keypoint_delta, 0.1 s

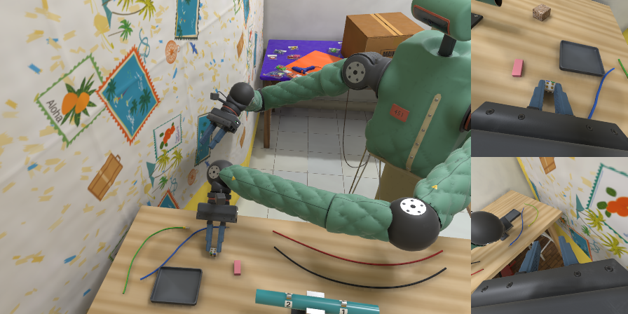R -123 698 919, -58 48 -66, -71 10 70, 36. L -94 810 579, -12 63 -77, -99 0 16, 19. Camera 1636, -3 64 77, 100 4 0

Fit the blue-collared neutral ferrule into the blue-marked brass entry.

R483503467516515500520527502 L530493501487500509447500508
